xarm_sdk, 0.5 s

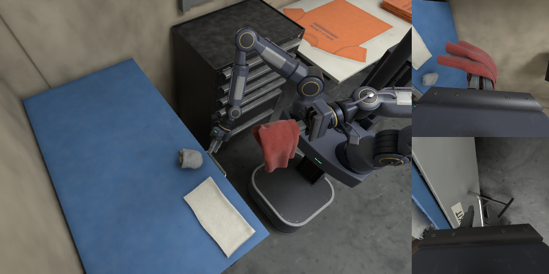R 503 -291 780, 63 21 -75, -76 0 -64, 30. L 529 11 1308, 93 -27 -25, 22 -12 97, 5. Base. Camera 905 190 1836, -33 -45 -83, -83 56 2
right.set_servo_cartesian([503.4, -290.7, 779.9, -139.2, 9.3, -82.2])
right.set_gripper_position(230)
left.set_servo_cartesian([528.5, 11.5, 1307.5, 104.4, -2.9, 73.0])
left.set_gripper_position(42)
base.move(0.0, 0.0, 0.0)

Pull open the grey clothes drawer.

right.set_servo_cartesian([522.9, -284.0, 756.3, -139.2, 9.3, -82.2])
right.set_gripper_position(53)
left.set_servo_cartesian([528.1, 11.9, 1307.8, 104.3, -3.1, 72.9])
left.set_gripper_position(0)
base.move(-0.1, 0.1, 0.0)
